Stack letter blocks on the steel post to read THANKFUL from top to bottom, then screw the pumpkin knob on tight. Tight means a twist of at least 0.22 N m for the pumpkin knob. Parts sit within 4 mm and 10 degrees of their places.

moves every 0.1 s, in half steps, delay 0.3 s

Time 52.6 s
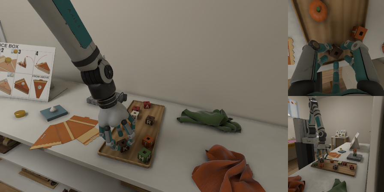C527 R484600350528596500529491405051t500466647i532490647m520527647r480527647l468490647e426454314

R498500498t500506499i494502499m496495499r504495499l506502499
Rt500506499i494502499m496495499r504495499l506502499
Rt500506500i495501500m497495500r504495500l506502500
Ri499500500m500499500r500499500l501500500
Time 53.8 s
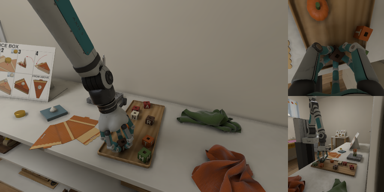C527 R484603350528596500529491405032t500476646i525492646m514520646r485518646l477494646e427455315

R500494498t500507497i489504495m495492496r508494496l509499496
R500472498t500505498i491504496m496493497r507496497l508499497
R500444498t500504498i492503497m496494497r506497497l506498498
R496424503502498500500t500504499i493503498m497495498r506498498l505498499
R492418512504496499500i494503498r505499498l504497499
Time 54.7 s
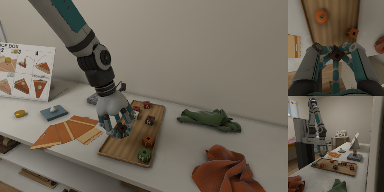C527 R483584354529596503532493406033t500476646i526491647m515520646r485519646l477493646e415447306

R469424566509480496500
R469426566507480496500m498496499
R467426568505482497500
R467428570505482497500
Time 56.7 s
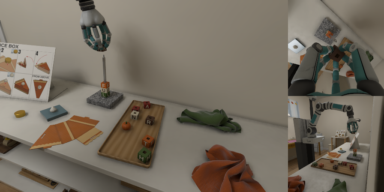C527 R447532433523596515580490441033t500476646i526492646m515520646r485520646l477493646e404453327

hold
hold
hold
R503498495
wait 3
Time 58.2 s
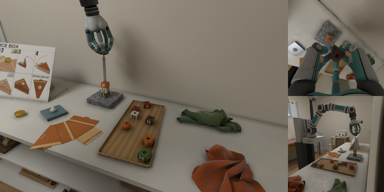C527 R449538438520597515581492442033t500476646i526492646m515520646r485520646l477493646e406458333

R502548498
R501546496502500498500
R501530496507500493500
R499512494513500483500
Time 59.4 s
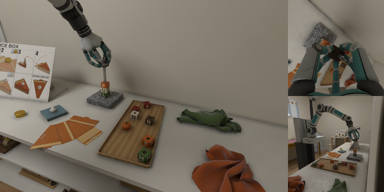C527 R448553438540586530578485440033t500475646i528491648m516520647r486519646l476492646e402455330

R502572498
R502572498
R502562498
R501548496
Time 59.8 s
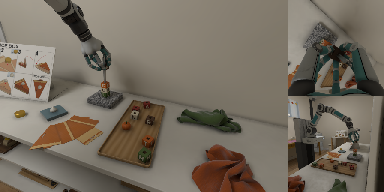C527 R448561438538588529579485440034t500475646i528491647m516520646r486520646l476492647e403458334

R501536496l504499499
R502528498t500502499i494502498m498497499l503499499
Rt500501500i498501500m499499500r501500500l501500500
Rt500499500i500499500m500500499r499500500l499500501
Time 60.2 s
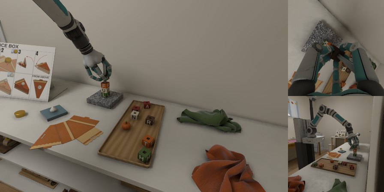C527 R448574438538588529579485440034t500475646i528491647m516520646r486520646l476492647e404461338

Rm500500499r499501500l498499501
R502502498t500499500i500499499m500500499r499501500l497499501
Rt500499500i500500499m501501500r499502500l496499501
Rt500497500i502499499m502502500r498503500l493498501
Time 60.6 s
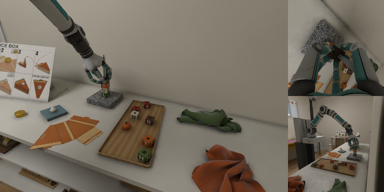C527 R448576438538588529579486440035t500475646i530491648m516521647r485520646l478493646e404462339

Rt500496500i503499499m502503500r498503500l491497502
Rm501502500l490497502
Ri501500500l490497503
Ri499500500l489497503
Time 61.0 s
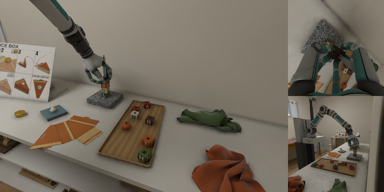C527 R448576438538588529579486440041t500472646i532490647m518523646r484523646l477492645e404462339

Ri498501501l489496504
R500496498t500498500i499500500m501501500r498502500l486496504
R500474498t500496500i501499500m502503500r497504500l483495504
R502444498l486496502
R502412498l500500499
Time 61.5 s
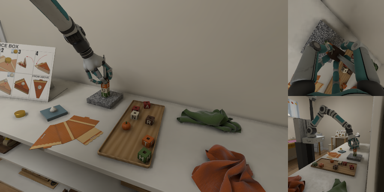C527 R448576438538588529579486440044t500470646i532490647m518524646r483524646l473491646e404462339

R501396496t500499500l506502498
R502390498m500501500
R502388500
R502390498
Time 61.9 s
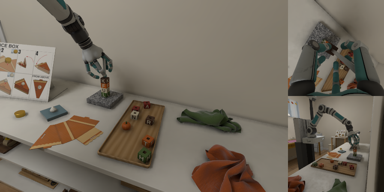C527 R448560438538588529579486440052t500466646i533489647m520527646r480527646l463488647e402456332

R505394495
R526410478498496502500
R550434457496492503500
R571472440495486503500
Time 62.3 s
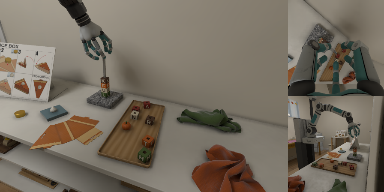C527 R448537438538588529579486440052t500466646i533489647m520528646r480528646l466489646e401451325

R578506435494478501500
R573528438496470499500
R564540444497466496500
R557548449497466496500
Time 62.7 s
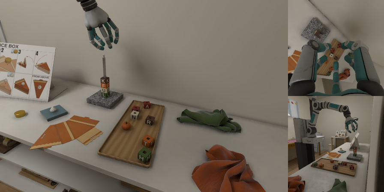C527 R461529427533589530585485450052t500466646i533489647m520528646r480528646l467489646e404448316

R552558457495466497500
R549570459493466497500
R545584460492466500500
R540592465491470504500
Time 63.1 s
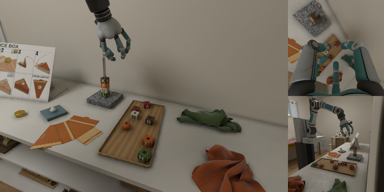C527 R474540416527590536595483473052t500466646i533489647m520528646r480528646l467489646e408447312

R534596468489474506500
R533598473489474506500
R533598473491474506500
R531594473491476506500
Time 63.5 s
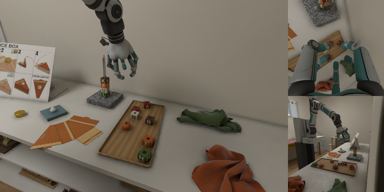C527 R482560409516593534599484496052t500466646i533489647m520528646r480528646l467489646e417452317

R527588474493478506500
R522572479495482505500
R517550484496488503500
R508524490498494502500
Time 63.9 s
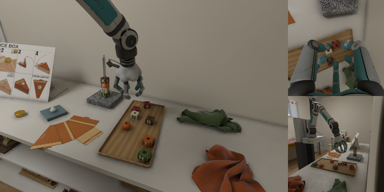C527 R488581403506595530598489515052t500466646i533489647m520528646r480528646l467489646e429460324

R502506498
hold
hold
hold
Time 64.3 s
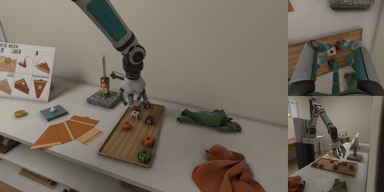C527 R491588401502596529598492521052t500466646i533489647m520528646r480528646l467489646e433465326

hold
R498498498
R496496499
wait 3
R508512490500502498500
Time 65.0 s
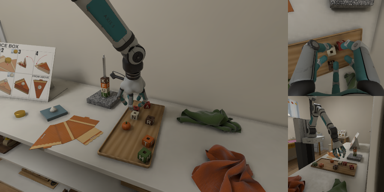C527 R490588401502596529598492520052t500466646i533489647m520528646r480528646l467489646e433464326

R515528485500506498500
R512538487
R505538493
R501536496
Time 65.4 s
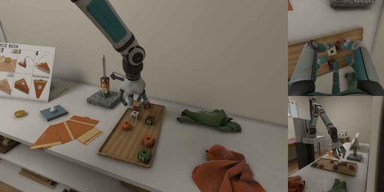C527 R492591400503596528598491519052t500466646i533489647m520528646r480528646l467489646e434466326

R500532498
R500528498
R498524498t500501500i498501499m499499500r501499500l501500500
R498514498t500505500i494502499m497496500r503497500l504501500
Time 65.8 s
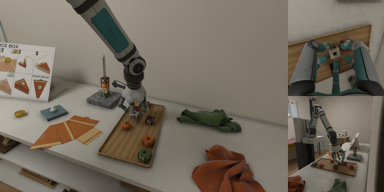C527 R493599399503596528598491518052t500466646i533489647m520528646r480528646l467489646e437469328

Ri495502500
R500498498t500505500i496502500m497496500r503496500l504501500
Rt500505500i496502500m497496500r502496500l504501500
Rt500505500i495502500m497496500r502496500l504501500
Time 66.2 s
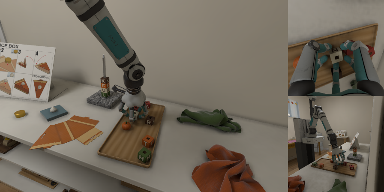C527 R493602399504596528598491518046t500470646i529490646m518525647r482526646l469490646e438471330

Rt500505500m497496500r503496500l504502500
Rt500505500i500499500m497496500r501500500l504502500
Rt500505500i501500500m497496500r500501500l504502500
Rt500501499i495502498m498497498r503497498l502501499
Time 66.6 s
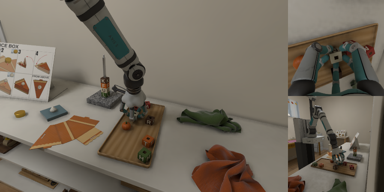C527 R493602399504596528598491518036t500475646i526492647m515521647r484522647l473491646e438471330

Rt500504498i491503497m495493496r506491496l507502497
Rt500507496i487504494m492489493r509487494l511503494
Rt500508496l512504494
Ri490505495m493491494
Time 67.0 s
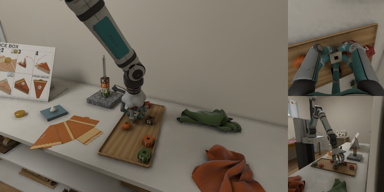C527 R493602399504596528598491518034t500477647i525492647m514520647r484522647l475492647e438471330

Ri492506496
R498494498t500506497i493506497m493493496r507490495l509504496
R498472498t500505498i495506498m494494497r506492496l507503497
R498444500t500504498i497505498m495495497r505493496l506503497
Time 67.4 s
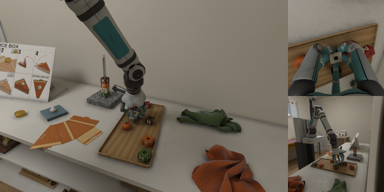C527 R493602399504596528598491518032t500478646i522491645m514519646r484521646l476492646e438471330

R498422502t500503499i498505499r504493497l505503498
R493414504502500498500i498504499m496496498r504494497
R482408512503502495500t500502499i499504499m497496498l504502498
R471404520505502493500
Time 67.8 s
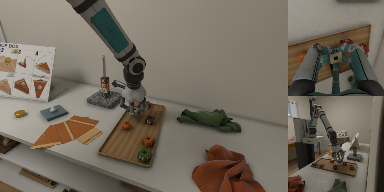C527 R492592399504596529598491518033t500478646i523492646m513520646r484521647l475492646e435466327

R465402528507500493500r504494498
R463402530509500492500i499503500m497496498l504503498
R463404530507500494500t500502499r504495498
R461404530507502494500
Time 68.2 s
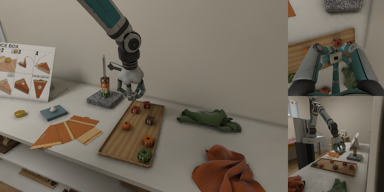C527 R487572404509594532598486517033t500477646i523492646m513520646r483521647l475491646e425457321

R460406533
R458408535i499503499m497497498
R457410538
R452414543498502502500
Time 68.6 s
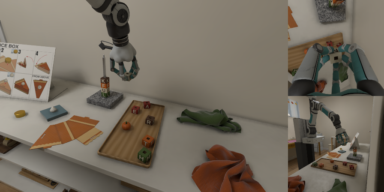C527 R479552411513592536597480515033t500477646i523492647m513520647r483522647l475492646e415450315

R443426551495502507500t500501499m497496498
R436440556492498510500
R433458561489496508500
R432474559489494506500
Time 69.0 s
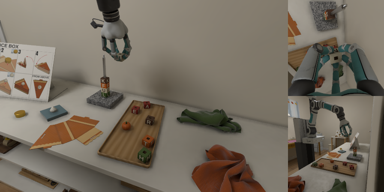C527 R469534421511593534598483514034t500477646i523492646m514520646r483522647l475492646e410449315

R443486549493494506500
R458494535495494505500
R479498517
hold
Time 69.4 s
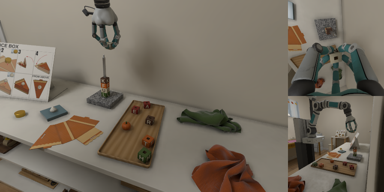C527 R455528434505596527598489519034t500477646i523492646m514520646r483522647l475492646e409453324

hold
hold
R502498498
hold
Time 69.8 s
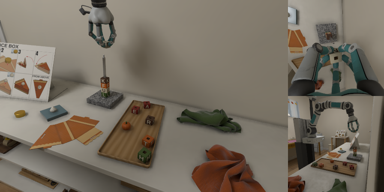C527 R452528436504596526597491520034t500477646i523492646m514520646r483522647l475492646e409454327

R502498498
hold
R502498498
R502498498
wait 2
R491514506500498498500
R483528516499498496500
R479536519499498494500
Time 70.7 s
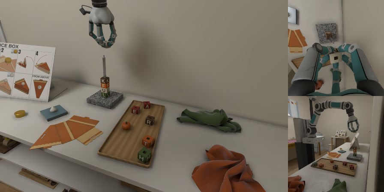C527 R452528436504596526597491520034t500477646i523492646m514520646r483522647l475492646e410454327

R482534514499498496500
R491532506500498498500
R498528500
R500528498
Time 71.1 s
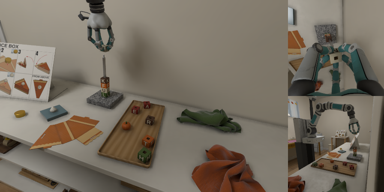C527 R449535440506596525597488522034t500477646i523492646m514520646r483522647l475492646e409456330

R500530498
R502534498
R502538498
R502544498
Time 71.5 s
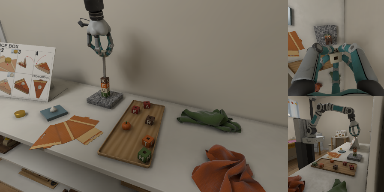C527 R448542440506597525597488522034t500477646i523492646m514520646r483522647l475492646e409457331

R502544498
R501528496511500502500
R501510494521498502500t500501500r504494497l503503499
R500500492529498502500
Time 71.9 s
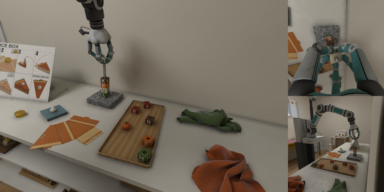C527 R448551440506597525597488522034t500477646i523492646m514520646r483522647l475492646e410459333

R500502492531498504500
R500502492529500502500
R503502493523500501500
R501504496509500502500
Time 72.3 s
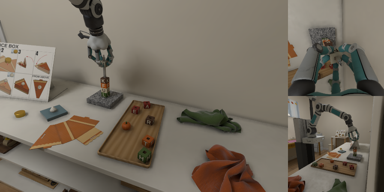C527 R448553439504590543597485521034t500477646i524492647m515521647r484521647l475492646e409454327

R502508498494500501500
R502532500
R502558498
R502562498
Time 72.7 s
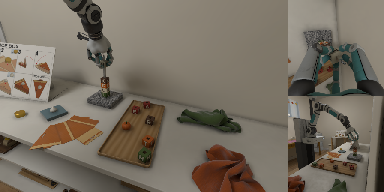C527 R448553439504587549597485520035t500476646i525492647m516521648r485521646l475491646e409453325

R502552498
R501538496
R501528496i499501499m496497498r502496498
Rt500501500i500501500m499499500r501499500l501501500
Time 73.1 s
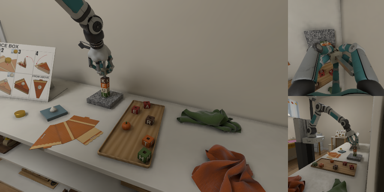C527 R448566439504588548597485520035t500476647i525492647m516520647r484521646l474491646e411457330

Rt500499500i499500500m499500500r499500500l499500500
Ri500501500m499501500r499500500
Rt500499500i500500499r499501500l497499501
Rt500499500i501500499m500501499r499501500
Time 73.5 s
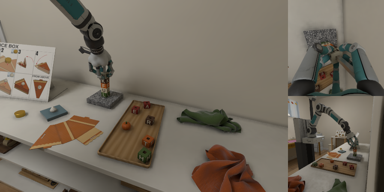C527 R448569439504588548597485520037t500475647i526491647m517521648r485522646l475492646e412458331

Rt500497500i503500500m501502499r498503500l494498502
Rt500495500i504499500m502504499r497503500l491497502
Ri504499500r498502500l489497502
Rt500498500i502500500m501502500r499500500l488497503
Ri500501500l488497503
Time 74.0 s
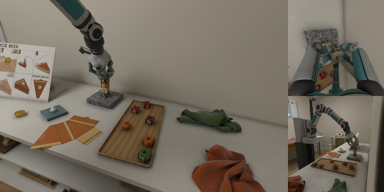C527 R449569439504588548597485520043t500472647i529491647m518524647r482524646l476491645e412458331

Ri499500500l487497504
R500496498t500498500i500499500m501501500r500501500l485496504
R500472498t500496500i503499500m501503500r498503500l491497502
R500438498i503499500m501502500l501500500
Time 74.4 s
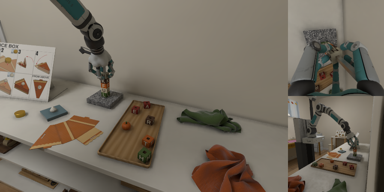C527 R449569439504588548597485520046t500469647i530491647m519526647r481524646l469490646e412458331

R500410498l506502499
R500396498
R500390498r500501500l504501499
R502390498
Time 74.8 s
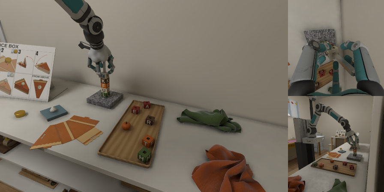C527 R448558439504588548597485520052t500466647i533489647m520528647r480527646l463488648e410454327

R513394495498502500500
R529406492
R560448486499506496500
R590496479499510494500
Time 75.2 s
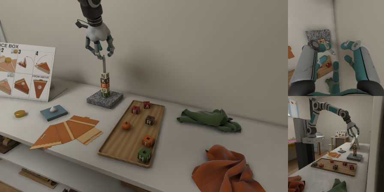C527 R449535439504588548597485520053t500465647i533489647m520528647r480528646l467489647e407450320

R599530475499512494500
R597542476498510492500
R591552477498508492500
R585562478497506495500
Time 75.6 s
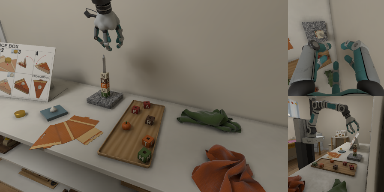C527 R466531435510588546597482514053t500465647i533489647m520528647r480528646l467489647e411451320

R576574480495504497500
R566582484494504501500
R560586486493504504500
R554590487491502504500
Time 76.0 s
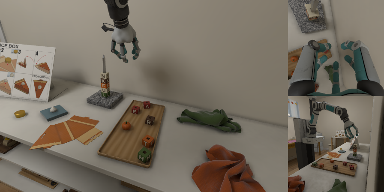C527 R484545430515589543597479510053t500465647i533489647m520528647r480528646l467489647e420456324

R549594488489502506500
R545596489489500506500
R541594490489500506500
R539588490489500508500
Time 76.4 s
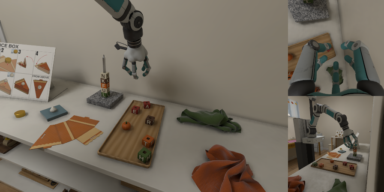C527 R496565427512592537598484510053t500465647i533489647m520528647r480528646l467489647e430467331

R531572492491500506500
R521552494495500503500
R509524496
hold
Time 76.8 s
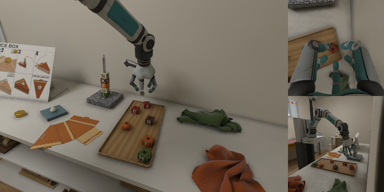C527 R504584425506595529599490511053t500465647i533489647m520528647r480528646l467489647e439480338

R498496498500502500500
R498498498
hold
hold
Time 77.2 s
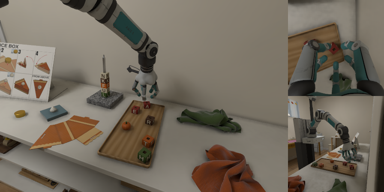C527 R506587425506596528599491510053t500465647i533489647m520528647r480528646l467489647e441483339

hold
R498496498
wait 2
R498498498
hold
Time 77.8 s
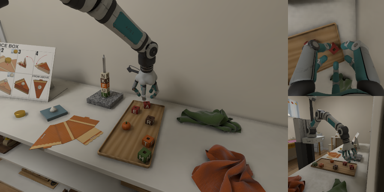C527 R506587425506596528599491510053t500465647i533489647m520528647r480528646l467489647e441483339

hold
R509512502500496500500
R517528505500492500500
R517538503500494500500
R508538500
R500536500
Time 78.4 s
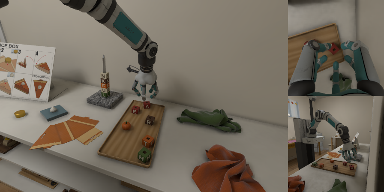C527 R507589426505596528599491512053t500465647i533489647m520528647r480528646l467489647e442486340

R498532498
R498528498
R500524498t500503500i498501500m498498500r501499500l502501500
R500512498t500506500i495502500m496495500r503496500l505502500
